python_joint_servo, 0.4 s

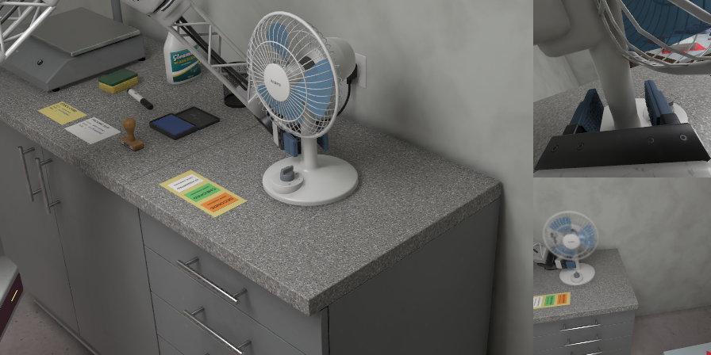R joints -28 30 15 98 -88 97 -37, 851 229 96, 37 -93 7, -93 -37 0, 60. Camera 906 -1466 987, -8 86 -50, 100 6 -5
arm.servo_j([-0.487, 0.527, 0.257, 1.706, -1.530, 1.690, -0.649])
arm.gripper.move(0.060)

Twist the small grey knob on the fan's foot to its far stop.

arm.servo_j([-0.513, 0.528, 0.258, 1.702, -1.513, 1.703, -0.652])
